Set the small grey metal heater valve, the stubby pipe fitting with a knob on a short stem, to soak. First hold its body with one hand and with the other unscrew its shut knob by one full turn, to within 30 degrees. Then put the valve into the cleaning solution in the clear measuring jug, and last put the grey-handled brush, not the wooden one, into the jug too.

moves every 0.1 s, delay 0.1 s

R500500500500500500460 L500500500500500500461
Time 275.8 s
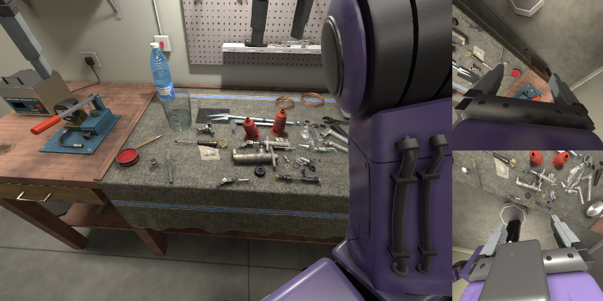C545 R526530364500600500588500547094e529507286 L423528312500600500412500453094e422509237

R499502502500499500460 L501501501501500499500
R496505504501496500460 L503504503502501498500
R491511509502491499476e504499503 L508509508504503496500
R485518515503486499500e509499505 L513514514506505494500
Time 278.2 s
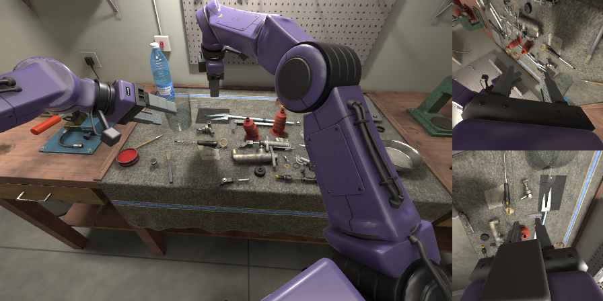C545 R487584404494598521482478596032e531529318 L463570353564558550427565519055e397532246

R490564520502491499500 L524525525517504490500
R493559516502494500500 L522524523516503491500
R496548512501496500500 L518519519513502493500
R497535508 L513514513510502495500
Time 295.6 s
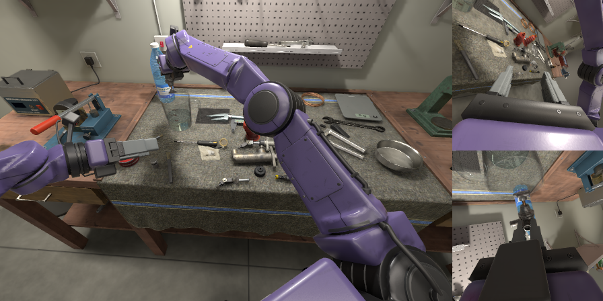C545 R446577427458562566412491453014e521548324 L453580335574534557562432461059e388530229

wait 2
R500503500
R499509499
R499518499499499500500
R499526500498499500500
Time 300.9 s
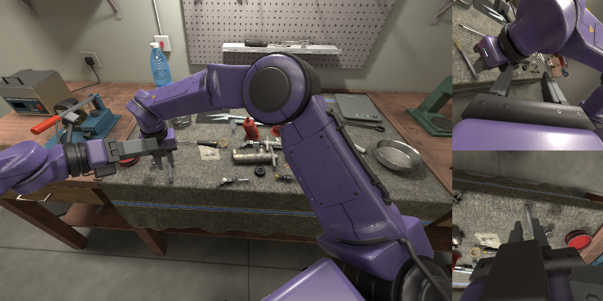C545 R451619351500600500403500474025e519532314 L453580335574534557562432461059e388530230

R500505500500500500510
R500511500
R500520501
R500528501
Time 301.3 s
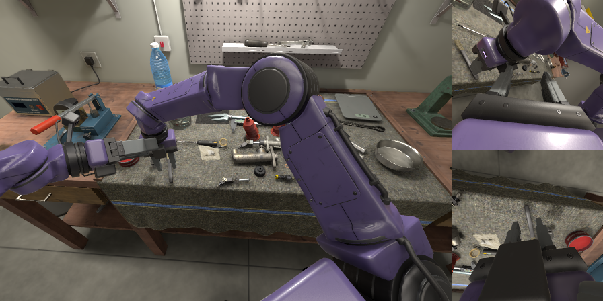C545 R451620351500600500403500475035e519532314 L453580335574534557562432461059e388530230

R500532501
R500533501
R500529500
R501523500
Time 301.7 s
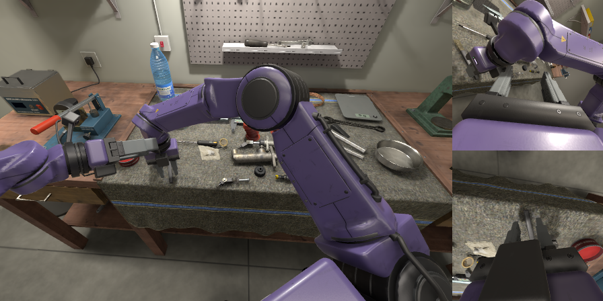C545 R451630351501600500403501474035e517537316 L453580335574534557562432461059e388530229

R500514500500500501500
hold
hold
hold
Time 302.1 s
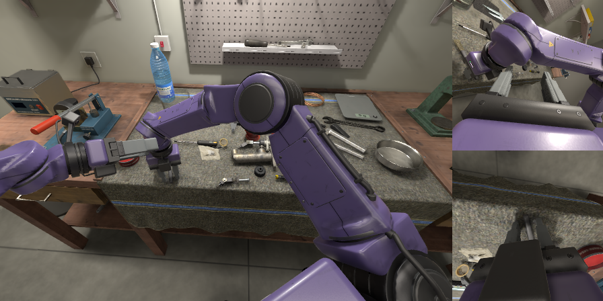C545 R451635351500600500403500474035e516540318 L453580335574534557562432461059e388530229

hold
R501500500500500500465
hold
hold
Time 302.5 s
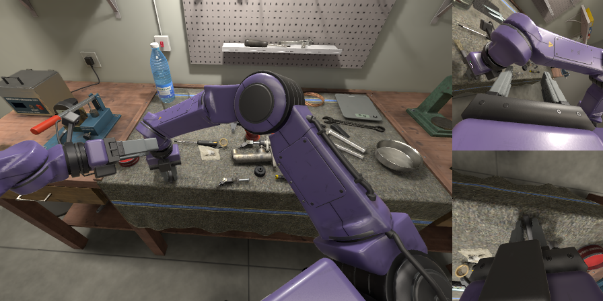C545 R451635351500600500403500474013e516540318 L453580335574534557562432461059e388530230

hold
hold
hold
R500494500
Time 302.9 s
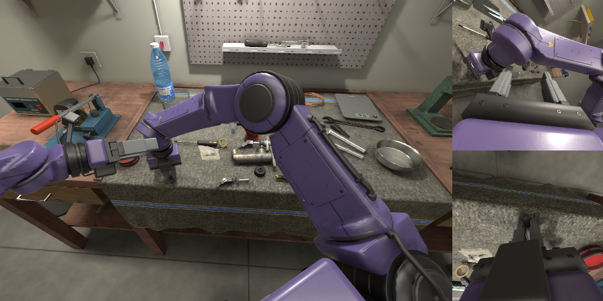C545 R451635352500600500403500474013e516540318 L453580335574534557562432461059e388530230

R500486500501498500500
R499472501502496500500
R499459502503492501500e507478490
R499445506505487500500e508473486
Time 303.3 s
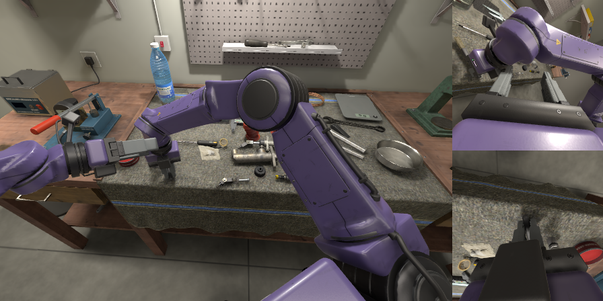C545 R451630352500600501404500472013e517538317 L453580335574534557562432461059e388530229

R500437511507480498500
R500437520511471496500
R499443529514464493500
R499452536518458491500
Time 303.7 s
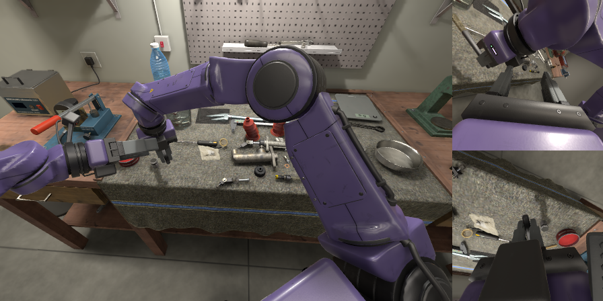C545 R451611356500600510413505451013e520530313 L453580335574534557562432461059e388530230

R498459541520455490500
R497463543521453490500
R496464544521452489500e504493496
R496465544521452489500e508493498
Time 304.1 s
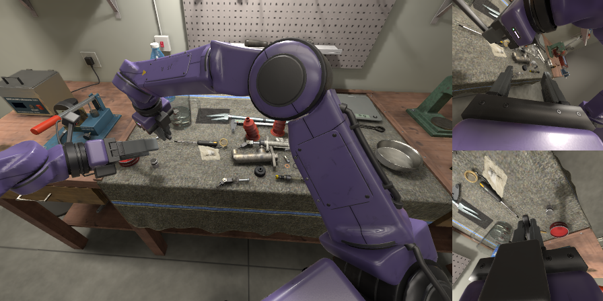C545 R450598369500595531448526419013e520527310 L453580335574534557562432461059e388530230

R495465544521451489500e511494501
R495466544522452488500
R495467544522452487500
R495468543523454485500
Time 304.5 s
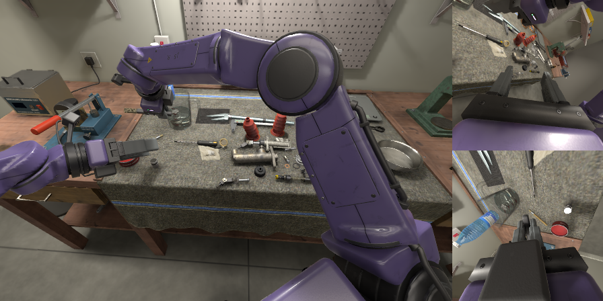C545 R448587383490586550499550413013e523525311 L453580335574534557562432461059e388530230

R495470543524455483500
R495472542525456480500
R495474542526458478500
R495475542528460477500
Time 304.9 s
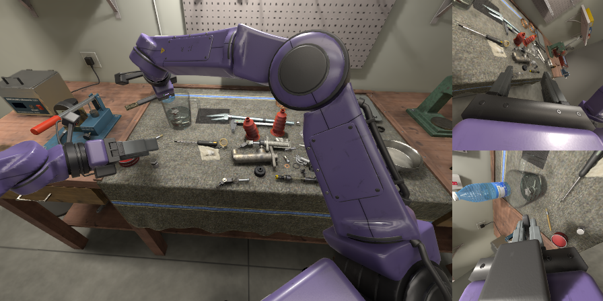C545 R447578396477575562548564440013e527526314 L453580335574534557562432461059e388530230

R496478541529462475500
R496480541531464474500
R496482540532466473500
R496483540534469472500
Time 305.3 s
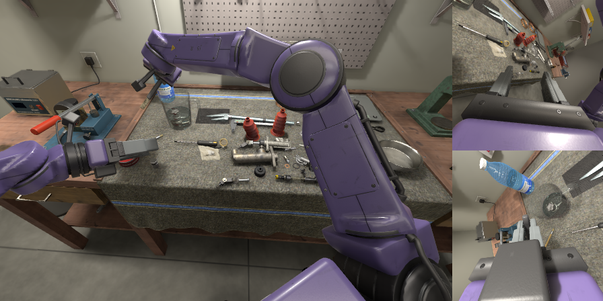C545 R445571409467561572581558488013e529529317 L453580335574534557562432461059e388530230

R496485538535471472500e496513507
R496486536534473473500e495514507
R495488532532475475500
R496490527527479478500
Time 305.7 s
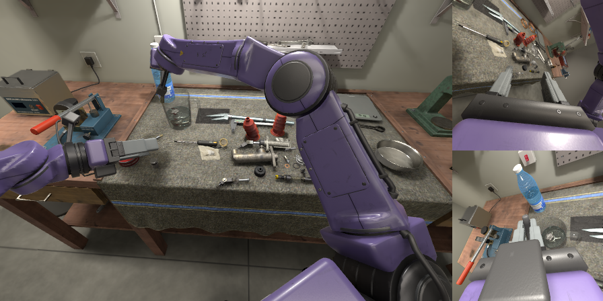C545 R444566422458544580591527532013e528534320 L453580335574534557562432461059e388530229

R497492522523483482500
R498494516517488487500
R498496511512492492500
R499498506506495495500
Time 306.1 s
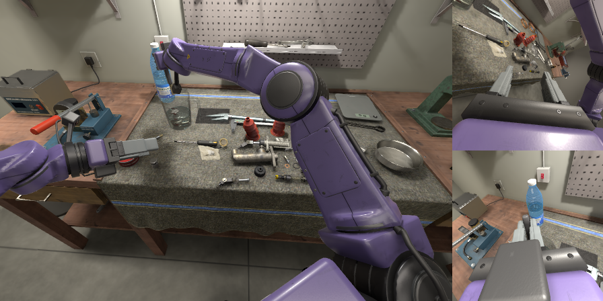C545 R443564428451533581585500552013e527539323 L453580335574534557562432461059e388530229

hold
R500499501501499499500
hold
hold
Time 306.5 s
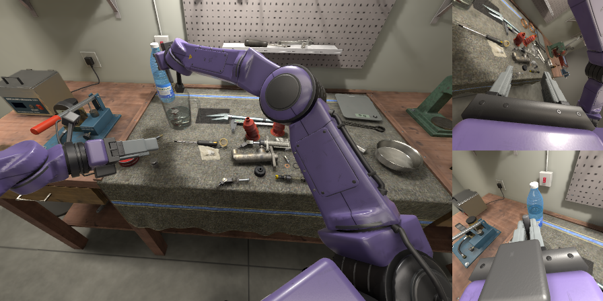C545 R443563430449531580584495555013e528541324 L453580335574534557562432461059e388530229

hold
R501504500
R501509501
R503520503
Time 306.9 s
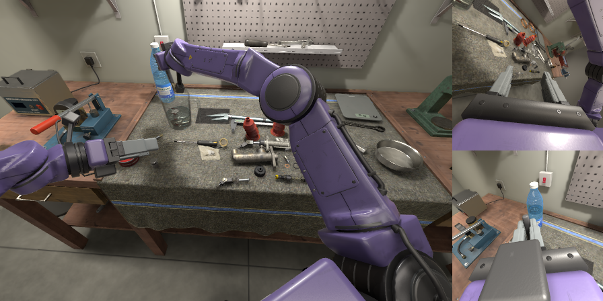C545 R443564430450531581584495554013e527541324 L453580335574534557562432461059e388530230

R504530505
R506538507
R506543508
R506546508
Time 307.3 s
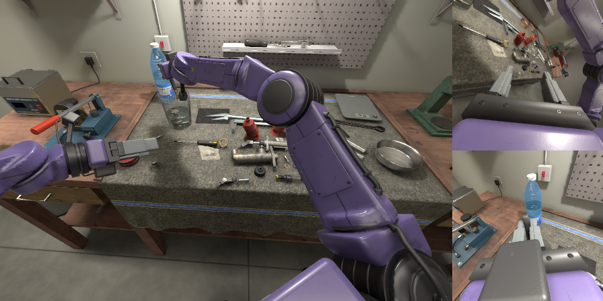C545 R444573431450531581584495554013e527542325 L453580335574534557562432461059e388530230

R507547507
R507546507
R506542507
R505533506
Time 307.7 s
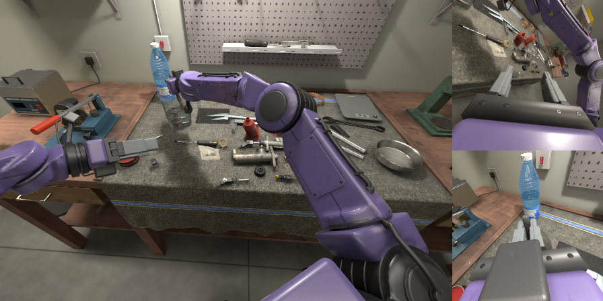C545 R446588434450531580584495554013e527549327 L453580335574534557562432461059e388530229

R504523504
R503513502
hold
hold
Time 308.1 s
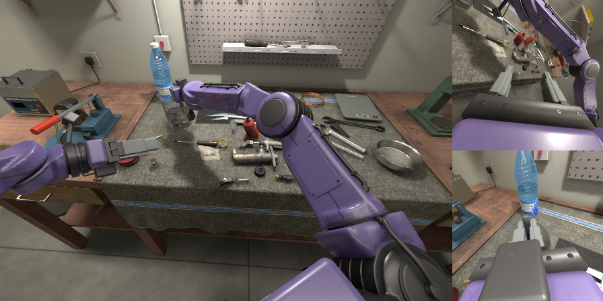C545 R447595435449531580584495554013e528556330 L453580335574534557562432461059e388530229

R500500500
hold
hold
hold
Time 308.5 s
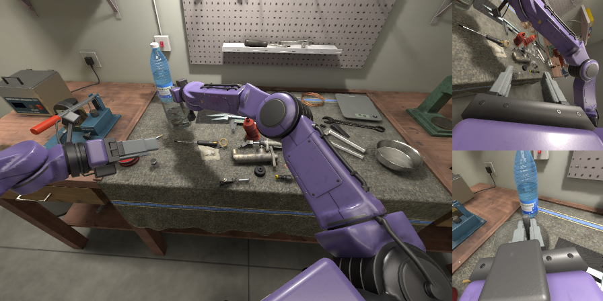C545 R447596435449531581584495554013e528556330 L453580335574534557562432461059e388530229

hold
R500500500500500500517
hold
hold
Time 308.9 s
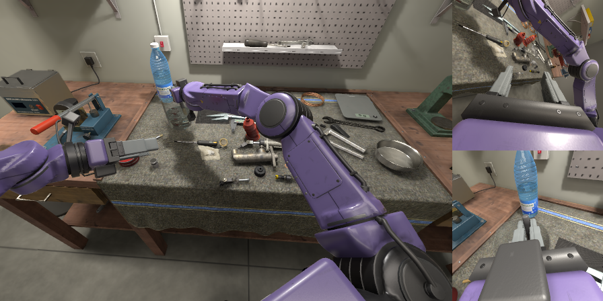C545 R447596435449531581584495554027e528556330 L453580335574534557562432461059e388530229

hold
R501498498
R503496495
R508490488
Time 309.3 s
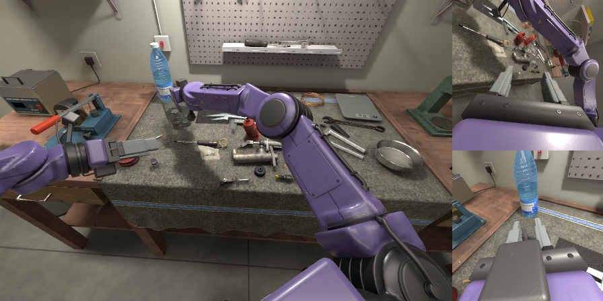C545 R447596435449531580584495554030e528556330 L453580335574534557562432461059e388530229

R514484479
R520477469
R525471459e552461495
R527470454
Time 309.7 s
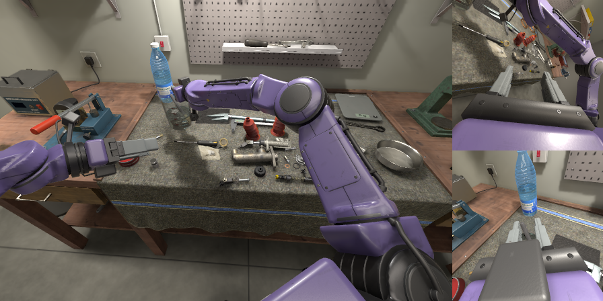C545 R452591428450531581584495554030e537549330 L453580335574534557562432461059e388530229

R527473455
R522479462
R517485472
R511492482
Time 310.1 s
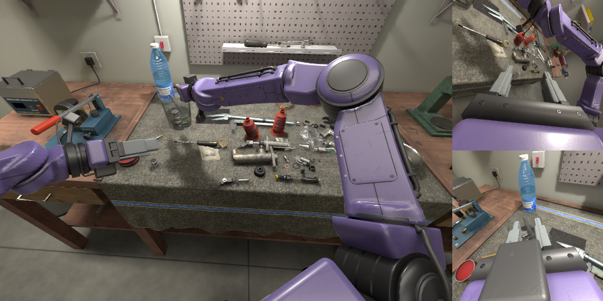C545 R460582415449531581584495554030e552538327 L453580335574534557562432461059e388530230

R506496491
hold
hold
hold
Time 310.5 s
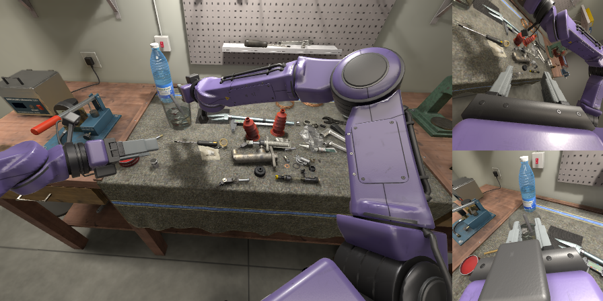C545 R462581412449531581584495554030e556535325 L453581335574534557562432461059e388530230

hold
hold
hold
hold
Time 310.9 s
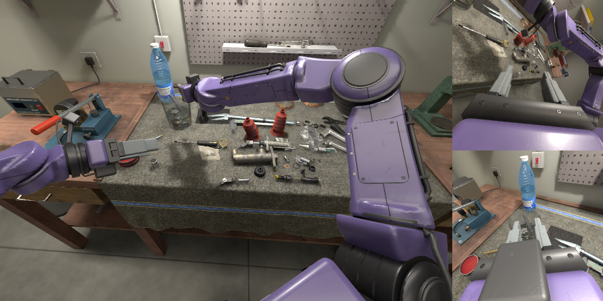C545 R462581412449531580584495554030e556535325 L453581335574534557562432461059e388530230

hold
hold
hold
hold
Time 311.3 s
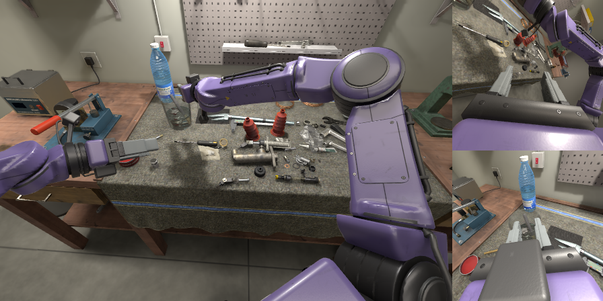C545 R462581412449531581584495554030e556535325 L453581335574534557562432461059e388530230

hold
hold
hold
hold
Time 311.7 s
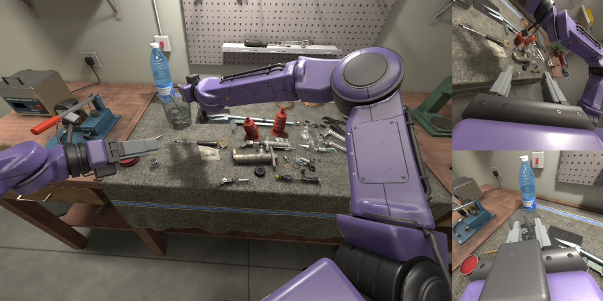C545 R462581412449531580584495554030e556535325 L453581335574534557562432461059e388530230

hold
hold
hold
hold
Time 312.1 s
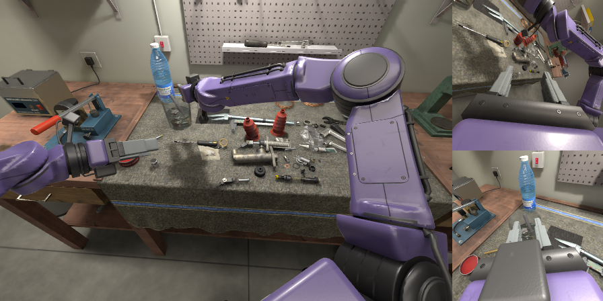C545 R462581412449531580584495554030e556535325 L453581335574534557562432461059e388530230

done
